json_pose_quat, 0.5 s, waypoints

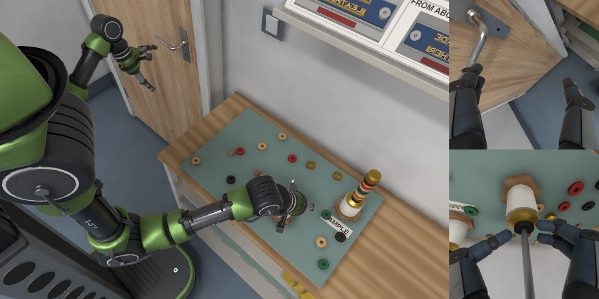R 484 -407 911, 40 24 -88, -44 90 4, 35, tips 0 -26 129, 12 25 131, -12 26 131. L 530 258 997, 64 10 -76, -61 -53 -59, 126, tips 0 75 145, 12 -74 147, -12 -74 147. Base. Camera 80 -552 1775, 39 39 -83, 68 -73 -2
{"right": {"position": [0.484, -0.407, 0.911], "rotation": [0.230, -0.215, 0.946, 0.073], "gripper": 0.035, "thumb": [0.000, -0.026, 0.129], "index": [0.012, 0.025, 0.131], "middle": [-0.012, 0.026, 0.131]}, "left": {"position": [0.530, 0.258, 0.997], "rotation": [0.207, -0.829, 0.438, -0.279], "gripper": 0.126, "thumb": [0.000, 0.075, 0.145], "index": [0.012, -0.074, 0.147], "middle": [-0.012, -0.074, 0.147]}, "base": [0.000, 0.000, 0.000]}

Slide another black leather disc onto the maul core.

{"right": {"position": [0.446, -0.392, 0.926], "rotation": [0.185, -0.197, 0.961, 0.054], "gripper": 0.036, "middle": [-0.012, 0.027, 0.131]}}
